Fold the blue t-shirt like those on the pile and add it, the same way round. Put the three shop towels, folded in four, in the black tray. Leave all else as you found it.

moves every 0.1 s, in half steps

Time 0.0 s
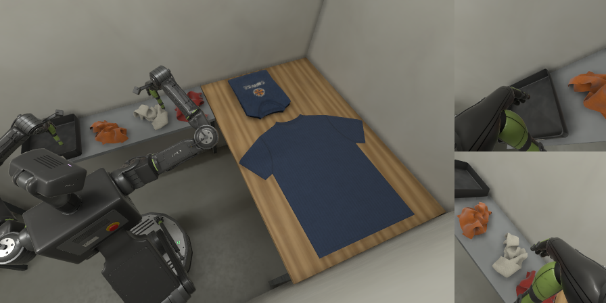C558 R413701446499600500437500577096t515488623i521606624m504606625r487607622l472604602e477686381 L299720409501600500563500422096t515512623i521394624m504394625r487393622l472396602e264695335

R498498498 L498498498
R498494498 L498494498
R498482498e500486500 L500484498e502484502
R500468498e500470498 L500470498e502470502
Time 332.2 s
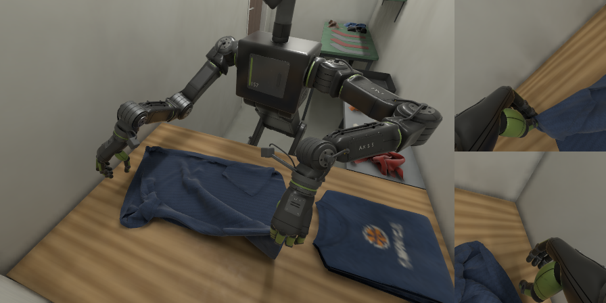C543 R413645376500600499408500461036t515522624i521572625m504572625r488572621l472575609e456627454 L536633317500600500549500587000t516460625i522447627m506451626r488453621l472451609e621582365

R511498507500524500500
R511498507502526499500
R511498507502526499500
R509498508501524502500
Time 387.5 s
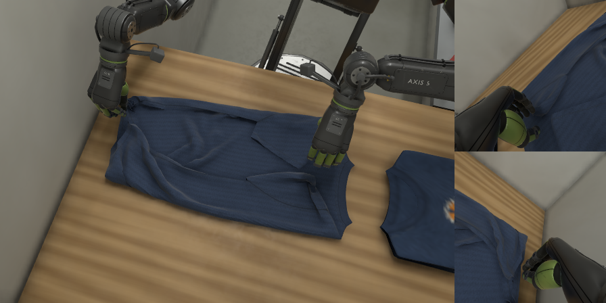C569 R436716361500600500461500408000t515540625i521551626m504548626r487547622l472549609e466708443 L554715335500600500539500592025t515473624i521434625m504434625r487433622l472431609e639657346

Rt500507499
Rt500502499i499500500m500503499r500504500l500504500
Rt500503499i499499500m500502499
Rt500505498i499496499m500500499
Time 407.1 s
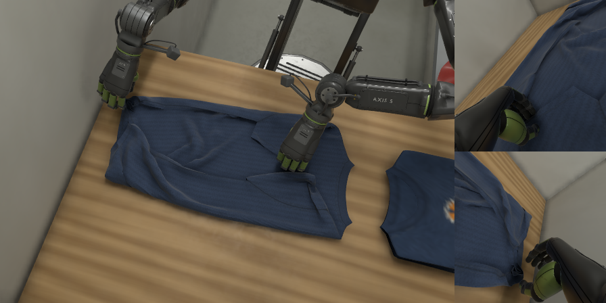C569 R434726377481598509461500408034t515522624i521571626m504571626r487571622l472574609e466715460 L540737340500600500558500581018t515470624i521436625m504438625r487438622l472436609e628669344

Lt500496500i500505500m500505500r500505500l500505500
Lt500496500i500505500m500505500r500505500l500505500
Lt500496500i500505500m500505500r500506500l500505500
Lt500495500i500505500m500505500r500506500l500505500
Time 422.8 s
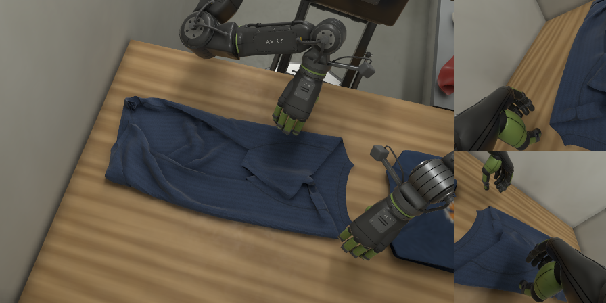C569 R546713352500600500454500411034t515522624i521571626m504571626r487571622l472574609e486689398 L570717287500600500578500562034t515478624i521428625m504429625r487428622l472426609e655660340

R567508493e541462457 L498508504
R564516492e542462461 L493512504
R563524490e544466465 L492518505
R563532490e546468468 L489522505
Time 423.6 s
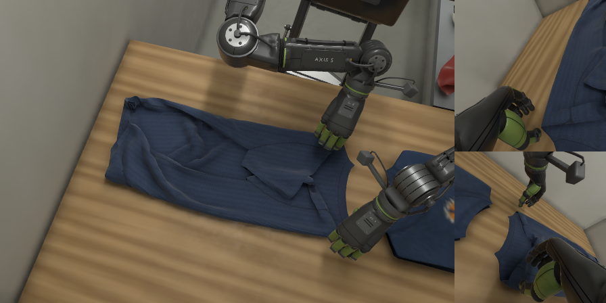C569 R572726347500600500454500411034t515522624i521571626m504571626r487571622l472574609e507678384 L566726288500600500578500563034t515478624i521428625m504429625r487428622l472426609e651664339

R528520496 L492514505
R513510499 L495506503
hold
R499498503
hold
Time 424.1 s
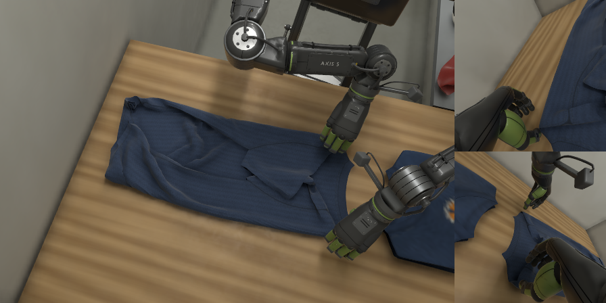C569 R575728347500600500454500411034t515522624i521571626m504571626r487571622l472574609e510680384 L565728288500600500578500563034t515478624i521428625m504429625r487428622l472426609e650665339

hold
L499498503
R499500503 L499500503
R498504504 L498504504
R497512507 L496512505
R495518508 L495518508
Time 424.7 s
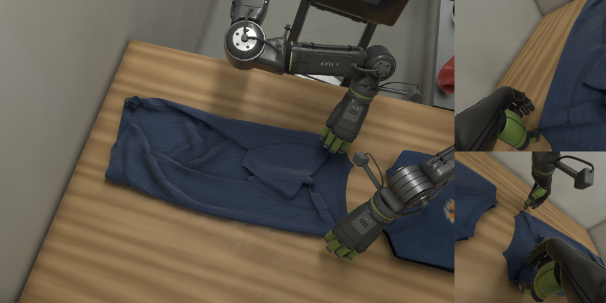C569 R575729347500600500454500411034t515522624i521571626m504571626r487571622l472574609e510681384 L565729288500600500578500563034t515478624i521428625m504429625r487428622l472426609e650665338

R495522508 L495522508
R497524507 L495524508
R497520507e501524509 L497520507
R497514507e502528511 L496514505
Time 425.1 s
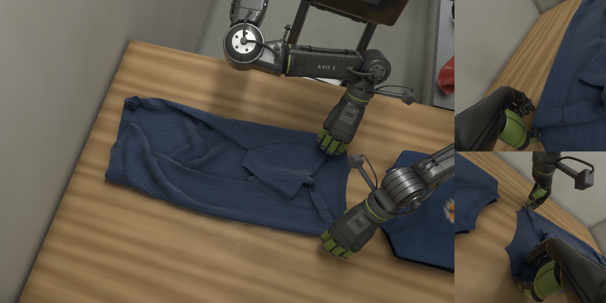C569 R574735348500600500454500411034t515522624i521571626m504571626r487571622l472574609e510685386 L564735289500600500578500563034t515478624i521428625m504429625r487428622l472426609e649668339

R497508507498500501500e500520507 L498508504
hold
hold
R500498500
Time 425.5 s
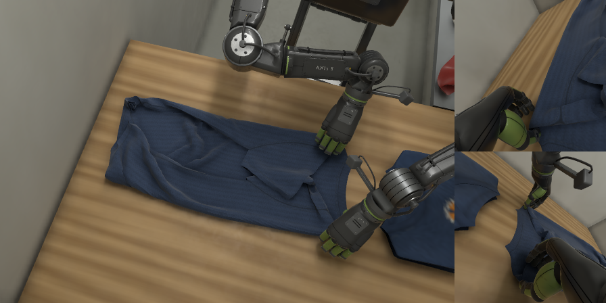C569 R574736349500600500454500411034t515522624i521571626m504571626r487571622l472574609e510687387 L564736289500600500578500563034t515478624i521428625m504429625r487428622l472426609e649669339

hold
hold
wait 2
L497496502
hold
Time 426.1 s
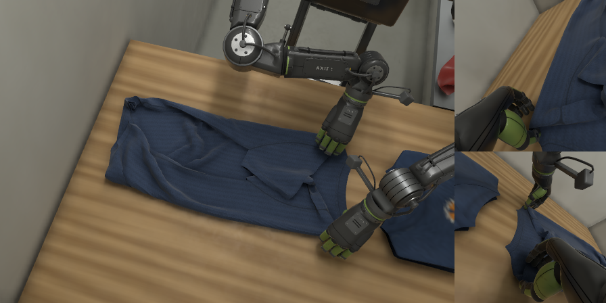C569 R574736348500600500454499411034t515522624i521571626m504571626r487571622l472574609e510687387 L564736289500600500578500563034t515478624i521428625m504429625r487428622l472426609e648669339

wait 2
L499498503
R499502503 L499500503
R499504503 L499504503
R499506503 L499506503
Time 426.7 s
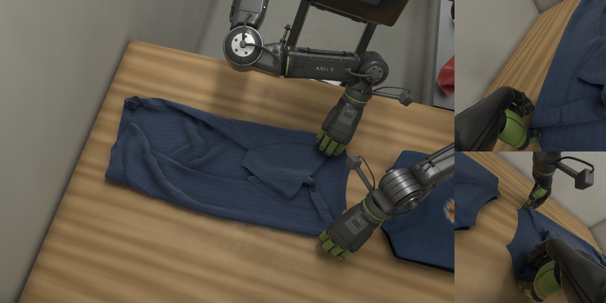C569 R574737348500600500454500411034t515522624i521571626m504571626r487571622l472574609e510688387 L564736289500600500578500563034t515478624i521428625m504429625r487428622l472426609e648669339

R499506503 L499504503
R499506503 L499504503
R498504501 L499504503
R498504501 L499504503
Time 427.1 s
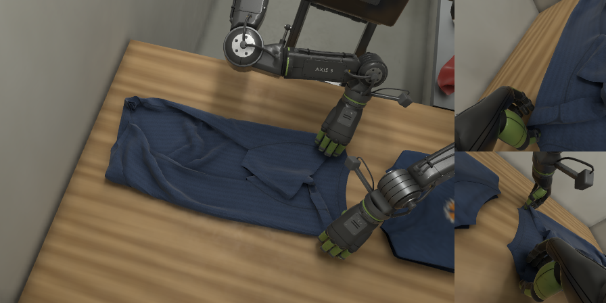C569 R574738348500600499454499411034t515522624i521571626m504571625r487571622l472574609e510688387 L564738289500600500578500563034t515478624i521428625m504429625r487428622l472426609e648670339

R498504504
Rm500501500
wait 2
R499504503m500501501 L499500503
Rm500502501 L499502503
hold
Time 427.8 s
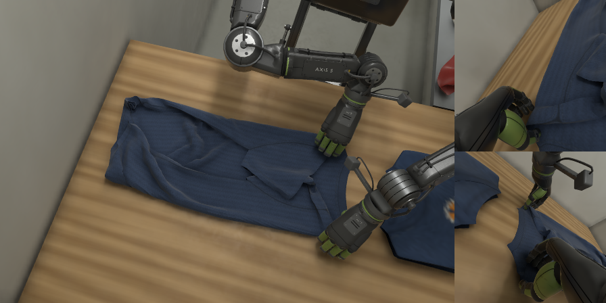C569 R574738348500600499454499411034t515522624i521571626m504571625r487571622l472574609e510688387 L564738289500600500578500563034t515477624i521428625m504429625r487428622l472426609e648670339

R499504503i499501499 L498504501
hold
Rm500502502 L499506503
R499506503
Rt500503500m500501501r500496500l501495500
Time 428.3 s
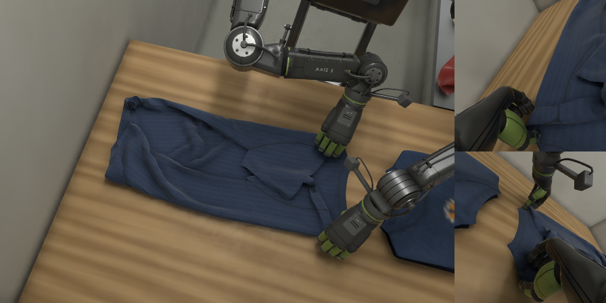C569 R574738348499600499454499411034t515522624i520571625m504571625r487571622l472574609e510688387 L564739289500600500578500563035t514478624i521428625m504429625r487428622l472426609e647670339

Rt501508499i500498500m500499500
Rt501510498i500497500 Lt501499501
Rt500506499r500498500
Rt500501500m500499501l500498500
Rt500501500i500498500r500498500 Lt501493500i500504500m500504500r500506500l500505500
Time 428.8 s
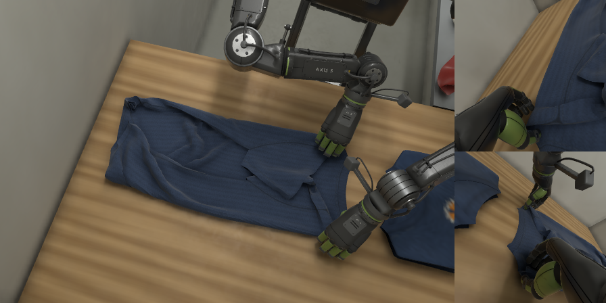C569 R574739348499600499454499411024t515530623i520569625m504569624r487567622l473569609e510689387 L564738289500600500578500563035t514478625i521428625m504429625r487428622l472426609e647670338

Rt501512497i500493499m500496500
Rt503524491i500486497m500492499r500498499l500499500 Lt501492499i500504500m500505500r500506500l500505500
Rt503527488i500484495m500491498r500498500l500498500 L499504503t501492499i500504500m500505500r500506500l501505500
Rt502519491i500488496m501491498r500497500l500496500 Li500504500m500504500r500506500l501505500
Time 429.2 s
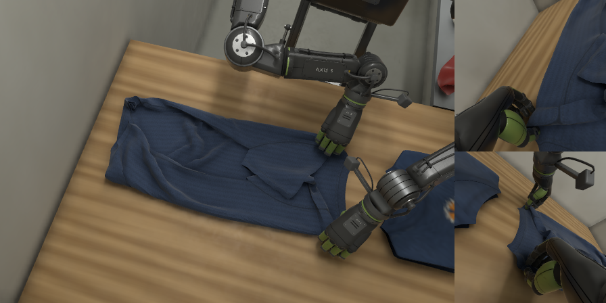C569 R574739348499600499454499411002t517546618i521560623m504564623r487565622l473567609e510689387 L564738289501600500578499563024t515473625i521433625m504435625r487436622l472433609e647670338

Rt502515493i500488496r500496500l500496500 Lt500495500i500504500m500505500r500506500l500505500
Rt502516493m500493499l500497500 Lt500495500i500504500m500505500r500506500l500505500
R499504506i499486496m500493499r500497500l500497500 L502506503t500495500i500504500m500505500r500506500l500505500
Rt502517491i499485495m500492498r500497500 Lt500494500i500505500m500505500r500506499l500505500
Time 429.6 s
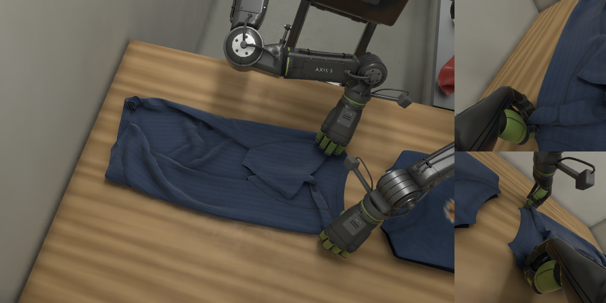C569 R574739348499600499454499411000t517546619i521561624m504562623r487561622l473563609e510689387 L563738289500600500578500563016t515469625i521437625m504440625r487443622l472438609e647670339

Rt502518491m500492498r500497500l500497500 L501506502t500493499i500505500m500505500r500506499l500505500
R499506503i499484494m500492498r500497500 Lt500493499i500505500m500505500r500506500l500505500
Lt500498499i500506500m500505500r500505500l500505500
Rt502519490m501492498l500499500 L501504502i500506500m500505500l500505500
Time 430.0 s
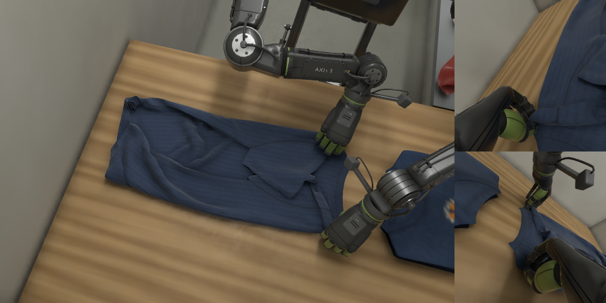C569 R574739348499600499454499411000t517546620i521561624m504560624r487558622l473559609e510689387 L564738289500600500578500563006t515465625i522443626m504447626r487451622l472446609e647670339

R500504504i499483494r500498500 Li499507500m500505500l500505500
Rt502520490l500499500 Li499508499m500505500
Rm500492498 L502506503m500502499
Rt502521489i499483493m500491497r500498499l500499500 Lt502485495i499509496m500504497
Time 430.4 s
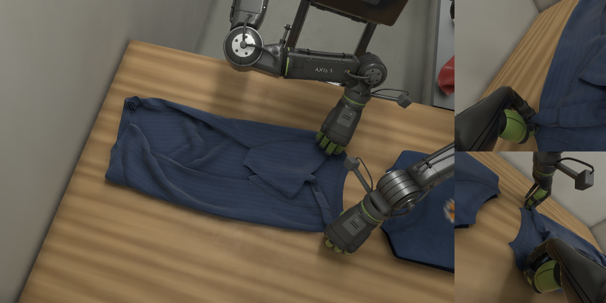C569 R574739348499600499454499411000t517546620i521560625m504560624r487557622l472558609e510689387 L563738289500600500578500563002t515467625i521450626m504451626r487453621l472451609e647670339

Ri499482493l500499500 Lt503471489i499514494m500508495
Lt505463483i498518491m501511494
hold
R499504506 Lt504463482m501513493
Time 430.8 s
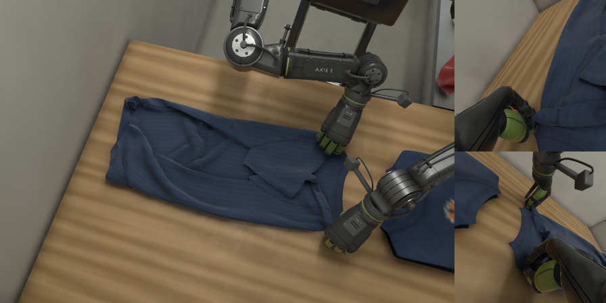C569 R574739348499600499454499411000t517546620i522560625m504559624r487556622l472557609e510689387 L564738289500600500578500563000t515464624i523449626m506449626r487453621l472451609e648670339

Rl500499500 Li496520490
hold
Rt502522489
hold
Rm501491497
R499506503i498481493m501490497r500498500
Rt502522488
Ri498481492l500499500
R500504504t502523488i498481492m500490496
hold
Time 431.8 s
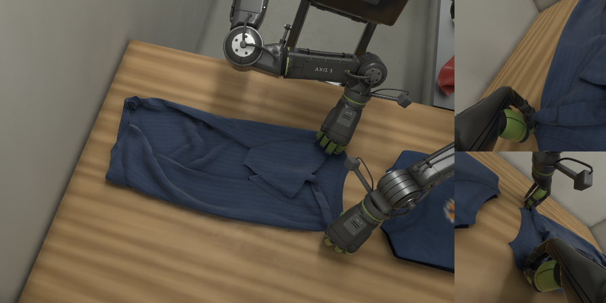C569 R574738348499600499454499411000t517546621i521560626m504559625r487554622l472556609e510689387 L564738289500600499578500563000t516464624i522449626m508450626r487453621l472451609e648670339

hold
Ri499480492r501499500
hold
hold
R500498504m500489496 L500500504
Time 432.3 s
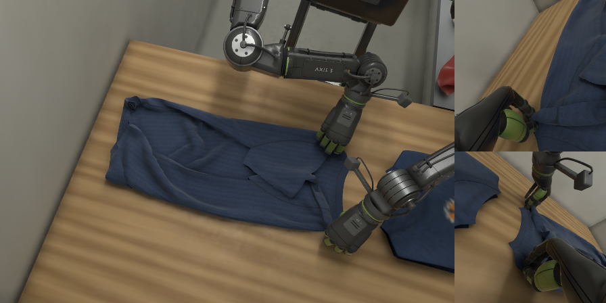C569 R574738348499600499454499411000t518546621i523560626m504559625r488554622l472555609e510689387 L564738289500600499578500563000t516464624i522449626m508450626r487453621l472451609e648670339

R502490503 L500494504
R502482503502500499500t501524487r500499500l500499500 L502484503m497513493
R504474502r500498500 L506472501501500502500
R507468503 L507466500
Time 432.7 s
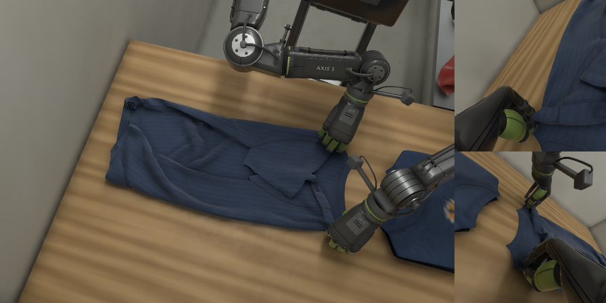C569 R575735348500600500454500411000t518546621i523560626m503558625r488553622l472555609e510687387 L565735289500600500578500563000t515463624i522448626m502450626r487453621l472451609e649669339

R508466502 L507464500i497521490
R507466500502500499500 L509466499
R509466499 L509468499i497522490
R512468500 L511468498
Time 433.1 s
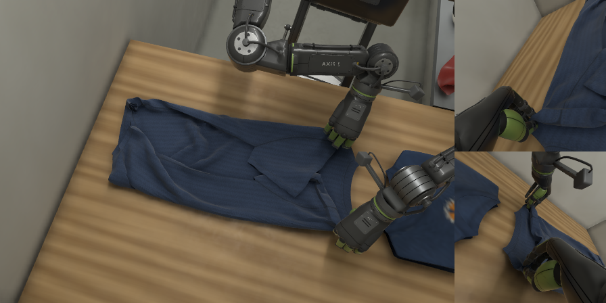C569 R577728348500600501454501411000t518546621i523560626m503558625r488553622l472554609e512685385 L567728288499600500578500562000t515463624i521448626m502451626r487453621l472451609e651666339

R512470500e513480491 L512468500502500499500t505465483
R513472499e513468487 L513470499
R515470497e514458484 L515470497i497522489
R519472497e518454484 L519472497t505464482
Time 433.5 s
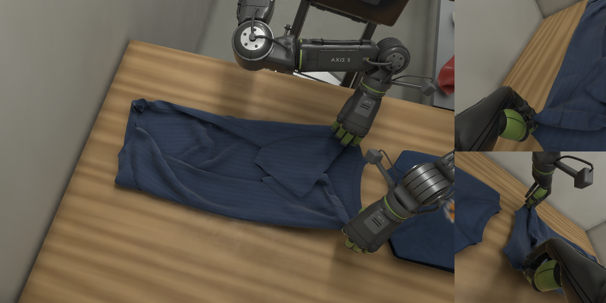C569 R580722347500600501454501411000t518546621i523560626m503558625r488553622l472554609e515679383 L570722287500600501578499563000t515463624i522448626m502451626r487453621l472451609e654664340

R519472497e519452485 L519472497
R519476497e520466490 L519476497
R517478496 L519478497
R515482497 L515482497t504465482
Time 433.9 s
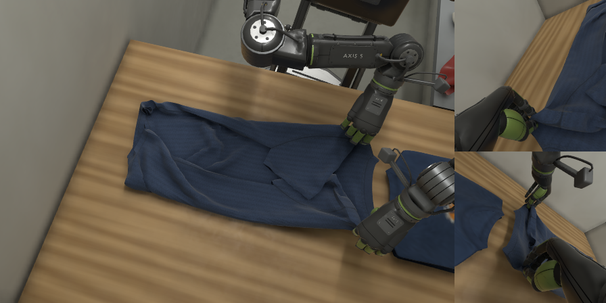C569 R584717346500600501454501411000t518546621i523560626m503558625r488553622l472554609e519671380 L574718286500600501578499563000t516462624i522448626m502451626r487453621l472451609e657662341

R511486498e514482496 L510486501
R506492501 L506492501
hold
R499498503
hold
L499496503
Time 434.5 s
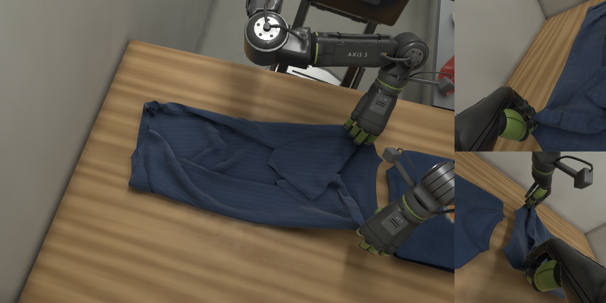C569 R586716346500600501454501411000t518546621i524560626m503558625r488553622l472554609e521669380 L576717286500600501578499562000t515462624i522448626m502451626r487453621l472451609e658661341

hold
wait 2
R492492505 L492490505
R483484506 L483482506
R477476508e476474499 L475474509
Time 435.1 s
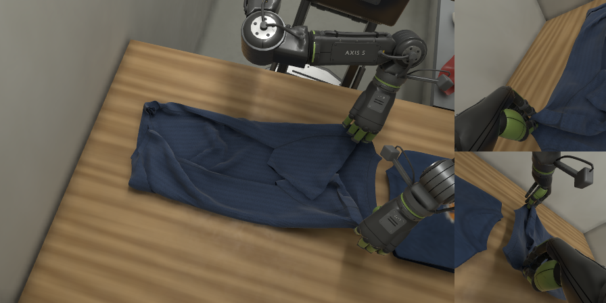C569 R583714346500600501454501411000t518546621i524560626m503558625r488553622l472554609e519668380 L573715287500600501578499563000t515462624i522448626m502451626r487453621l472451609e657660341

R470472510e473458499 L469468511
R467468512e467448500 L463464512
R463466512e466448503 L463462512e475482490
R461464513500502500500e462458508 L461460513498500501500e475482490
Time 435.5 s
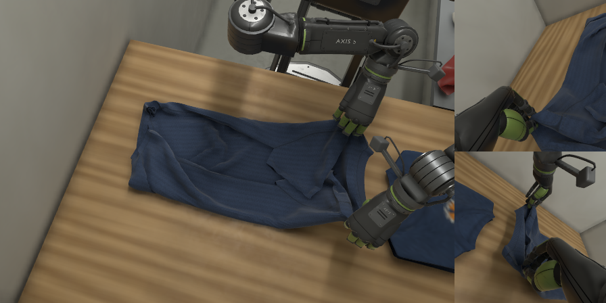C569 R576708348500600501454501411000t518546621i524560626m503558625r488553622l472554609e512658380 L566707289500600501578499562000t515462624i522448626m502451626r487453621l472451609e653657339

R461462513e463460509 L460460512e472480490
R461466513500500500500e464456511 L458462513
R463466512e465458513 L458460513
R461468513e465458516 L459462514499500498500
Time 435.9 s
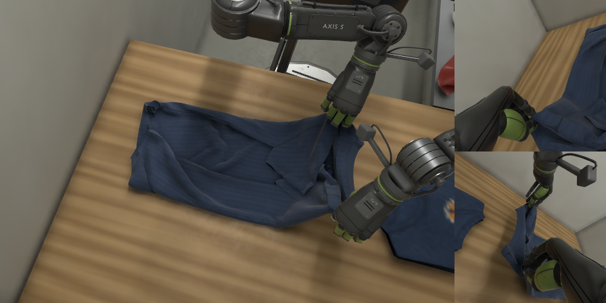C569 R568701350501600500454501411000t518546621i524560626m503558625r488553622l472554609e504649382 L557700291500600501578500562000t515462624i522448626m502451626r487453621l472451609e647653337

R461466513e464454518 L459462514
R461466513e466448522 L458462513
R461468513498500501500e466450524 L458462513
R461468513e466462524 L459464514
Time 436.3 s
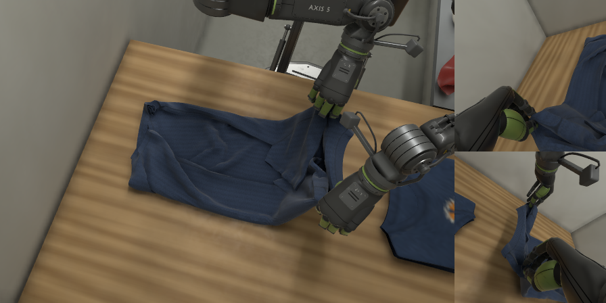C569 R559694353500600500454500411000t518546621i524559626m503558625r488553622l472554609e496639387 L548692293500600500578500562000t515462624i522448626m502451626r487453621l472451609e639649336

R461468513e463478524 L459464514
R461470513e459486524 L457464514498500501500
R461470513e461488525 L457464514
R461470513e462488527 L457464514
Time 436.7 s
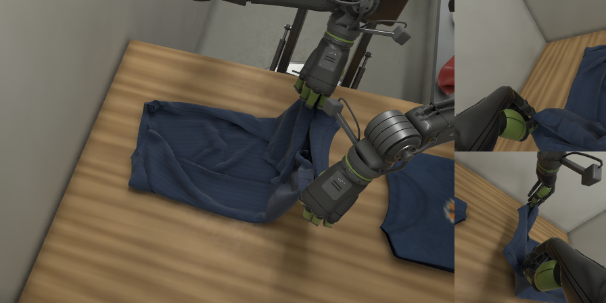C569 R551688355500600500454500411000t518546621i524559626m503558625r488553622l472554609e488635392 L539685295500600500578500562000t515462624i522448626m502451626r487453621l472451609e631645336

R461470513e461490528 L457464514
R461472513e462490529 L458464515
R459472514 L458464515
R459472514 L457466514
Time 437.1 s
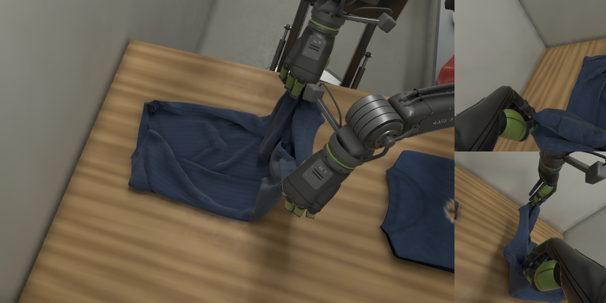C569 R543683357500600500454500411000t518546621i524559626m503558625r488552622l472554609e480632399 L531679298500600500578500562000t515462624i522448626m502451626r487453621l472451609e622642336

R460472512 L457466514
R461472513 L458466513
R461472513 L459466514
R463476512 L461468513
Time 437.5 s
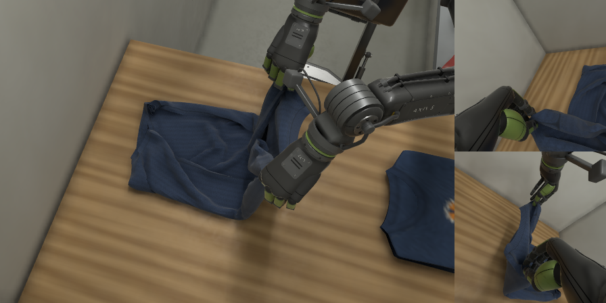C569 R533677359500600500454500411000t518546621i524559626m503558625r488552622l472554609e473631406 L520671301500600500578500562000t515462624i522448626m502451626r487453621l472451609e612638339

R469480511 L465472513
R475482509 L473478510
R483486506 L481484507
R493492504 L491490504
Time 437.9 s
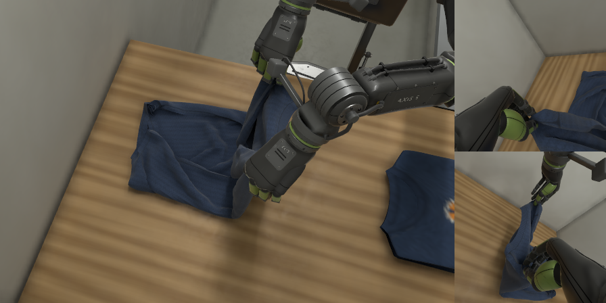C569 R528674361500600500454500411000t518546621i524559626m503558625r488552622l472554609e468631411 L515667302500600500578500562000t515462624i522448626m502451626r487453621l472451609e605636341

R499496503
hold
hold
hold
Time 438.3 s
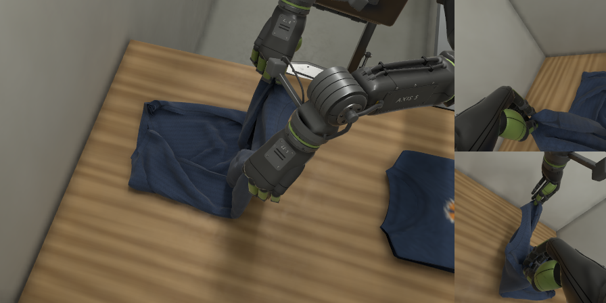C569 R528674361500600500454500411000t518546621i524559626m503558625r488552622l472554609e468631411 L515667302500600500578500562000t515462624i522448626m502451626r487453621l472451609e604636341

hold
R503498501 L504498502
L506498501
hold
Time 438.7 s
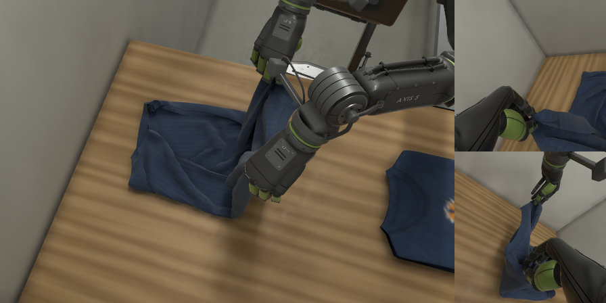C569 R528674361500600500454500411000t518546621i524559626m503558625r488552622l472554609e468631411 L515667302500600500578500562000t515462624i522448626m502451626r487453621l472451609e605636341

hold
hold
hold
R503498501
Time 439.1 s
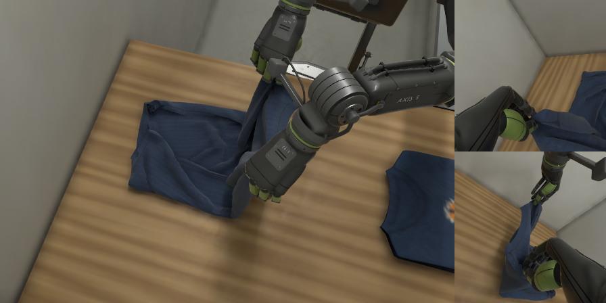C569 R528674361500600500454500411000t518546621i524559626m503558625r488552622l472554609e468631411 L515667302500600500578500562000t515462624i522448626m502451626r487453621l472451609e605636341

L504498502
R506498501 L507498500 B500500498
R507498500 L511498498500498500500 B500500497
R509496499500498500500 L512498497 B500500495
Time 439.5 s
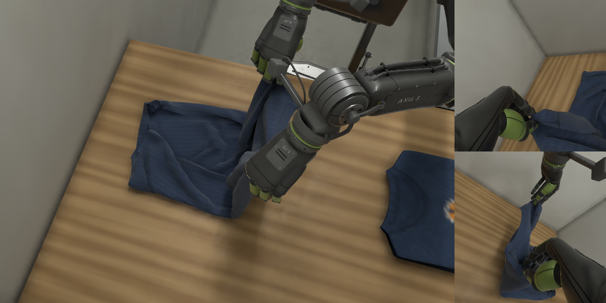C569 R529674361500600500453500412000t518546621i524559626m503558625r488552622l472554609e469631411 L515667302500600500578500563000t515462624i522448626m502451626r487453621l472451609e605636341

R511496498 L515496497500498500500 B501499494
R512498497500496500500 L518496495500496500500e513494499 B501499493
R513500494500496500500 L520498494500496500500 B500499492
R516498495500496500500 L523498495500496500500 B500499491
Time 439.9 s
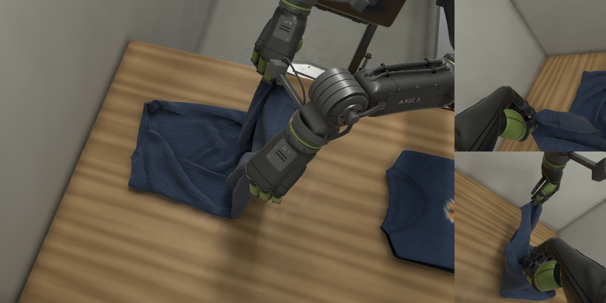C569 R528674360500600500454500411000t518546621i524559626m503558625r488552622l472554609e469631412 L515667302500600500578500563000t515462624i522448626m502451626r487453621l472451609e606635339

R518496495500496500500 L527496494500496500500 B501499489
R520498494499496498500 L530496490500496500500 B501499488
R521500491500494500500 L531498489500494500500 B501499487
R521498491500494500500e511494488 L534498490500494500500 B501499486
